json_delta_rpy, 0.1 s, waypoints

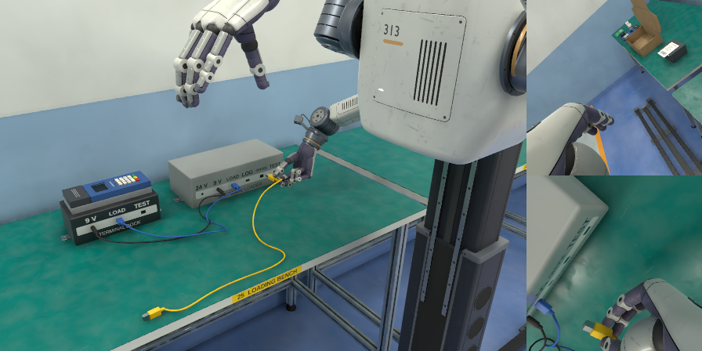R 7 -532 83, 96 -1 -27, -27 -6 -96, 6, tips 15 35 124, 23 57 126, 6 55 125, -10 43 56, -22 42 50. L 449 -46 526, 0 0 -100, -100 0 0, 96, tips 15 12 123, 21 -106 124, 4 -106 125, -13 -107 122, -28 -104 102. Base. Camera 742 472 677, -51 -75 -43, -82 57 -1

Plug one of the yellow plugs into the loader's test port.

{"right": {"position": {"x": -25.0, "y": -1.6, "z": -4.2}, "rotation": {"roll": 4.0, "pitch": -2.5, "yaw": -3.6}, "grip": 0.00, "thumb": {"thumb_x": 2.0, "thumb_y": 15.7, "thumb_z": -5.3}, "index": {"index_x": -1.5, "index_y": -8.2, "index_z": -3.0}, "middle": {"middle_x": -0.6, "middle_y": -7.0, "middle_z": -3.3}, "ring": {"ring_x": -0.4, "ring_y": -0.5, "ring_z": 0.6}, "little": {"little_x": 0.4, "little_y": 0.0, "little_z": 0.0}}, "left": {"position": {"x": 0.4, "y": -0.2, "z": -0.3}}, "base": {"forward": -0.4, "left": 0.0, "turn_left": 0.0}}
